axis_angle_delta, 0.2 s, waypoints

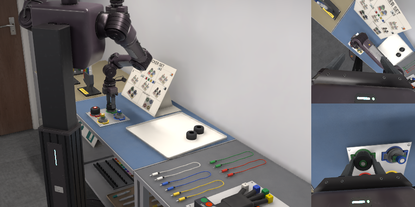R 429 5 48, 0 0 -100, -64 -77 0, 53. L 440 -49 501, 0 0 -100, 0 -100 0, 110. Base. Camera -1547 -992 971, 87 32 -38, 34 -94 0

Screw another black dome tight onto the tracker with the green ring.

right position: 0.0 0.0 -0.1; rotation: 0.00 0.00 -1.00 27.0; gripper: 4.3
left position: 0.0 0.0 0.0; rotation: -0.95 -0.30 -0.03 0.1
base: 0.0 0.0 0.0
